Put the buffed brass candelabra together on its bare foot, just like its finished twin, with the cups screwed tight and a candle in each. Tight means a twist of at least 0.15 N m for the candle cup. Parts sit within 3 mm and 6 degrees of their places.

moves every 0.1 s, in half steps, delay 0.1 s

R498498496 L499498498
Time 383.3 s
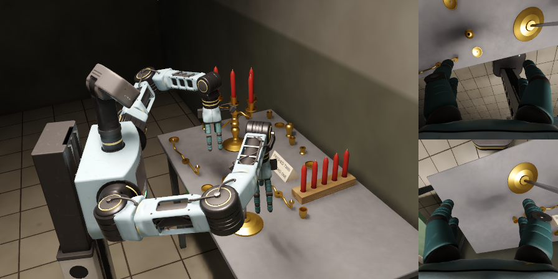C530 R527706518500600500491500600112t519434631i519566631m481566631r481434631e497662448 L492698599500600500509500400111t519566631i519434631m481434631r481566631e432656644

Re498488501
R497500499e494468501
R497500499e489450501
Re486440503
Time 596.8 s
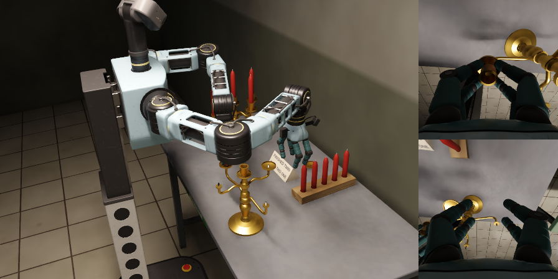C530 R558693548500600500544500410050t519467631i519533631m481533631r481467631e506641492 L502714587500600500552500414022t518519631i519481631m481481631r481519631e491641661

L498500501500354500500t500499500i500501500m500501500r500499500e501498493
L498500501502350499500i500502500
L498498501502348499500
L496498502500346500500e500496500
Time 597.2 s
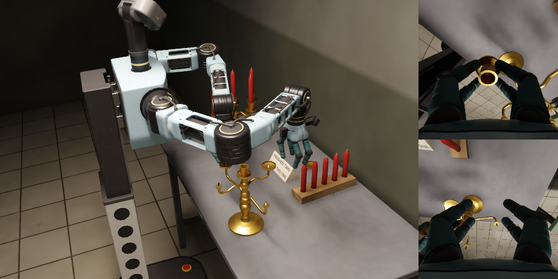C530 R558693548500600500544500410050t519467631i519533631m481533631r481467631e506641492 L503714587500600500596500473021t518518631i519481631m481481631r481519631e491641661

L498498501500346500500
L496500502499346498500
L498500501502348499500e500496496
L496500502500348500500
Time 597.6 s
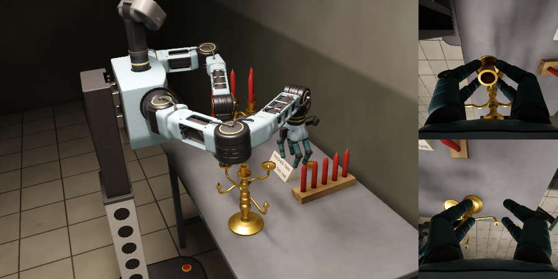C530 R558693548500600500544500410050t519467631i519533631m481533631r481467631e506641492 L503714587500600500586500552020t518518631i519481631m481481631r481519631e491640660

L498498501500348500500
L498498501499346498500
L498498501500346500500
L496500502500346500500e501498497
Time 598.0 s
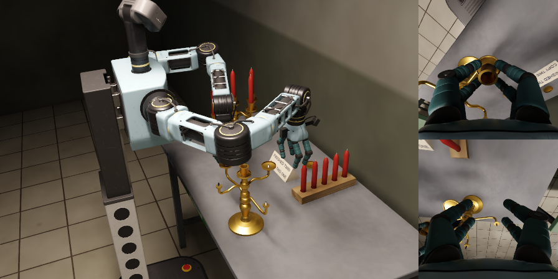C530 R558693548500600500544500410050t519467631i519533631m481533631r481467631e506642492 L503714587500600500522500598020t518518631i519481631m481481631r481519631e491640660

L496500502500348500500
L496500502500348500500
L496500502501348497500e500496500
L498498501501346497500
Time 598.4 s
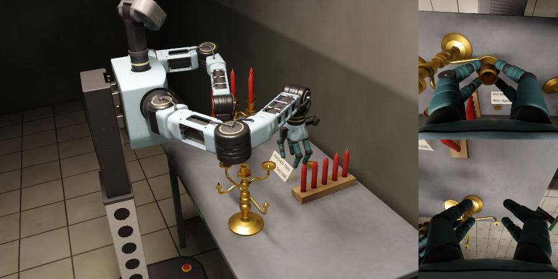C530 R558693548500600500544500410050t519467631i519533631m481533631r481467631e506641492 L502714587499600501445499583020t518518631i519481631m481481631r481519631e491640660

L498498501501346497500e500492496
L497498499499346498500
L496498502499348498500
L496498502499348498500e500496500
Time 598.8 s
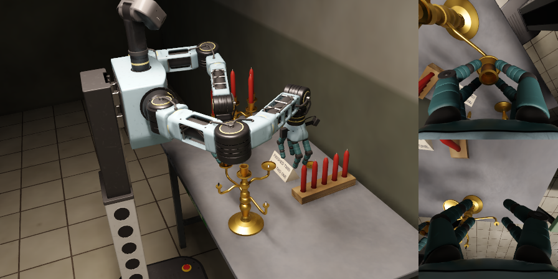C530 R558693548500600500544500410050t519467631i519533631m481533631r481467631e506641492 L503714587500600501402500517020t518518631i519481631m481481631r481519631e491639660

L496498502500348500500
L496500502500346500500
L496500502500346500500e500492496
L498500501499346498500
